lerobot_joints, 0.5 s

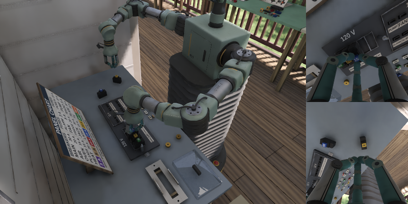R joints 104 68 -110 107 -117 98 4, 440 -402 159, 0 0 -100, -100 -7 0, 0, tips 0 -6 146, 7 5 147, -6 6 147. L joints 84 26 -96 96 -125 90 -41, 518 78 93, 6 -10 -99, 7 -99 11, 13, tips 0 12 145, 13 -8 146, -14 -8 146. Torso joints 386. Base. Camera 726 704 901, -33 -64 -69, -89 46 -1
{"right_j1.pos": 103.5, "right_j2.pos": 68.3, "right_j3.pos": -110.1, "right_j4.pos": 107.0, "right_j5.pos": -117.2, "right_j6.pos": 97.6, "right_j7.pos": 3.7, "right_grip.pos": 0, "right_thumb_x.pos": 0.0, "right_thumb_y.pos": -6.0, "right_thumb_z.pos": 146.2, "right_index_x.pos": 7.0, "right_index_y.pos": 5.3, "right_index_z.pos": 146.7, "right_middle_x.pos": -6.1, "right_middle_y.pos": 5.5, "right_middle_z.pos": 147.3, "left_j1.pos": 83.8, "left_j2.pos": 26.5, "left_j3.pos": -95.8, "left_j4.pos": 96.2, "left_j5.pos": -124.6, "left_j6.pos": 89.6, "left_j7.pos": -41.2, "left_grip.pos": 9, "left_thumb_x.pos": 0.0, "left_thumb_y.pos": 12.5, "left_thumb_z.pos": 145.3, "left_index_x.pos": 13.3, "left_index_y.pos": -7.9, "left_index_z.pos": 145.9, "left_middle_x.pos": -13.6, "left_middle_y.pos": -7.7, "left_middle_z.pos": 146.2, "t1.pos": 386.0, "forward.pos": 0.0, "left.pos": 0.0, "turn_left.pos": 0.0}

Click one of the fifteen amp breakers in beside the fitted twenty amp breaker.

{"right_j1.pos": 103.5, "right_j2.pos": 68.3, "right_j3.pos": -110.1, "right_j4.pos": 107.0, "right_j5.pos": -117.2, "right_j6.pos": 97.6, "right_j7.pos": 3.7, "right_grip.pos": 0, "right_thumb_x.pos": 0.0, "right_thumb_y.pos": -2.8, "right_thumb_z.pos": 144.6, "right_index_x.pos": 2.0, "right_index_y.pos": 3.3, "right_index_z.pos": 144.7, "right_middle_x.pos": -1.6, "right_middle_y.pos": 2.3, "right_middle_z.pos": 144.9, "left_j1.pos": 83.9, "left_j2.pos": 26.0, "left_j3.pos": -96.6, "left_j4.pos": 95.9, "left_j5.pos": -124.8, "left_j6.pos": 90.0, "left_j7.pos": -41.7, "left_grip.pos": 0, "left_thumb_x.pos": 0.0, "left_thumb_y.pos": 7.3, "left_thumb_z.pos": 142.8, "left_index_x.pos": 1.4, "left_index_y.pos": -4.6, "left_index_z.pos": 140.0, "left_middle_x.pos": -1.6, "left_middle_y.pos": -3.6, "left_middle_z.pos": 140.2, "t1.pos": 386.0, "forward.pos": 0.0, "left.pos": 0.1, "turn_left.pos": 0.0}
